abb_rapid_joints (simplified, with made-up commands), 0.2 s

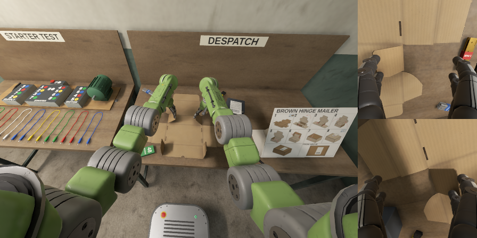R joints -8 41 38 7 27 -108 -27, 649 -155 872, -5 -14 -99, 35 93 -14, 126, tips 18 -74 147, 18 81 143, -18 72 148, -18 -74 147. L joints -11 51 22 11 22 -105 -46, 675 132 875, 0 20 -98, 1 98 20, 126, tips 18 74 147, 18 -77 145, -18 -77 145, -18 74 147. Torso joints 720. Base. Camera 108 3 1559, 61 3 -80, 5 -100 0
T_ROB_R: MoveAbsJ [-7.6,41.0,37.7,6.7,27.2,-108.3,-26.6], v10, fine, tool0;
T_ROB_R: g_MoveTo 126.1;
T_ROB_R: Set_thumb [18.4,-73.9,146.7];
T_ROB_R: Set_index [18.4,81.1,143.5];
T_ROB_R: Set_middle [-18.4,71.5,147.6];
T_ROB_R: Set_ring [-18.4,-73.8,146.7];
T_ROB_L: MoveAbsJ [-10.9,51.0,22.3,11.5,21.9,-104.8,-45.9], v10, fine, tool0;
T_ROB_L: g_MoveTo 126.1;
T_ROB_L: Set_thumb [18.4,73.9,146.7];
T_ROB_L: Set_index [18.4,-77.0,145.2];
T_ROB_L: Set_middle [-18.4,-77.2,145.3];
T_ROB_L: Set_ring [-18.4,74.0,146.6];
Set_torso [720.3];
Set_base [0.0,0.0,0.0];

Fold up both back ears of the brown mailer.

T_ROB_R: MoveAbsJ [-8.6,43.9,31.8,7.2,25.6,-105.2,-27.0], v150, fine, tool0;
T_ROB_R: g_MoveTo 124.3;
T_ROB_R: Set_thumb [18.4,-73.8,146.7];
T_ROB_R: Set_index [18.4,70.0,148.0];
T_ROB_R: Set_middle [-18.4,75.5,145.6];
T_ROB_R: Set_ring [-18.4,-73.6,146.7];
T_ROB_L: MoveAbsJ [-12.0,56.1,13.4,11.8,19.3,-100.8,-45.8], v200, fine, tool0;
T_ROB_L: Set_thumb [18.4,74.0,146.6];
T_ROB_L: Set_index [18.4,-73.5,147.0];
T_ROB_L: Set_middle [-18.4,-65.8,149.2];
T_ROB_L: Set_ring [-18.4,74.1,146.5];
Set_base [-0.1,0.0,0.0];
